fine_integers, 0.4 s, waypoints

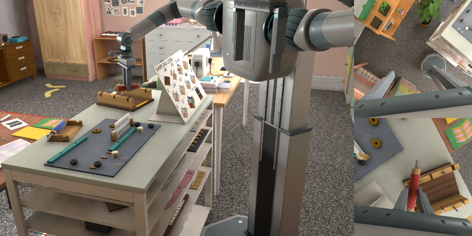R 351 -674 126, 3 -3 -100, 6 -100 3, 29. L 384 418 496, 0 0 -100, 0 -100 0, 128. Base. Camera 923 1087 698, -41 -83 -38, -89 45 -2
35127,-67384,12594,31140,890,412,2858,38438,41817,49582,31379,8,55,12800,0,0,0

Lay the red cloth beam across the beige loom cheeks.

28729,-70340,11826,30724,6331,62,0,38407,41823,49562,31429,9,-22,12800,-3,17,2
